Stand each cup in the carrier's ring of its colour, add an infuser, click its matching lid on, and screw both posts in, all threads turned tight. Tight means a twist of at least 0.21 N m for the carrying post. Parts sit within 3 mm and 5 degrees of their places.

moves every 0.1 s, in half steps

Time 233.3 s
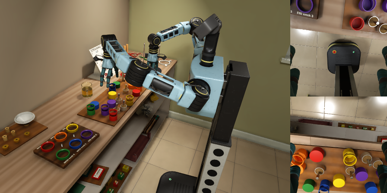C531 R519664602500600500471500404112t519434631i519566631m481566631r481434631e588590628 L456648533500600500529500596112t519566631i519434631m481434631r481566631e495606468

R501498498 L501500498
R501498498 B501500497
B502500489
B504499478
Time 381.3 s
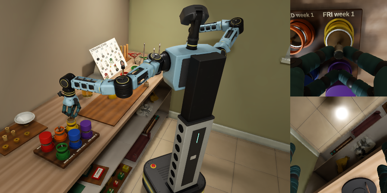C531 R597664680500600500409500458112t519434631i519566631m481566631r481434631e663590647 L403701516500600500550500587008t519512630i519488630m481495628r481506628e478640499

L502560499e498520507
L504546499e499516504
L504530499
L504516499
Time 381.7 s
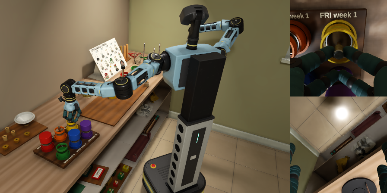C531 R597664680500600500409500458112t519434631i519566631m481566631r481434631e663590647 L403708516500600500550500587008t519512630i519488630m481495628r481506628e478642500

hold
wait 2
L502498499t500491496i500515493m500510495r500490495
L502494499t500497499i500505498m500503499r500497499
L502482501t500501500i500499500m500499500r500501500
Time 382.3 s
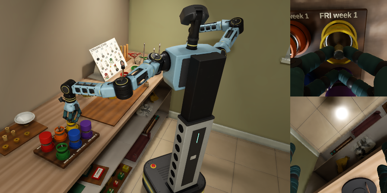C531 R597664680500600500409500458112t519434631i519566631m481566631r481434631e663590647 L403708516500600500550500587009t519512630i519488630m481494628r481506628e478642500

L507468511t500503500i500497500m500497500r500503500
L518450535t500505500i500495500m500495500r500505500
L530442564t500518500i500482500m500481502r500519502e510494491
L545444596t500528501i500472501m500468503r500532503e507496494
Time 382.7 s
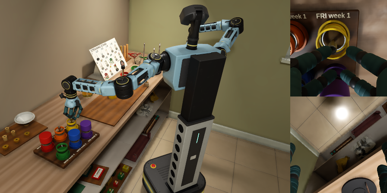C531 R597663680500600500409500458112t519434631i519566631m481566631r481434631e663590647 L405703520500600500550500587024t519521630i519480631m481487629r481513629e479641499

L553456616m500471502r500529502e500502500
L558472629m500480501r500520501
L561484633m500490500
L562490634
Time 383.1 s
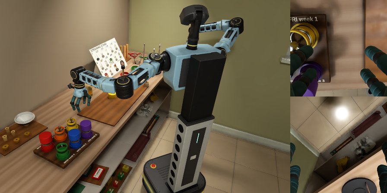C531 R597664680500600500409500458112t519434631i519566631m481566631r481434631e663590647 L413697539499600500550501587070t519543631i519458631m481459631r481541631e478641499

L562494636e468498525
L563498638e460498534
L563498638e453496542
L563500638e447490550
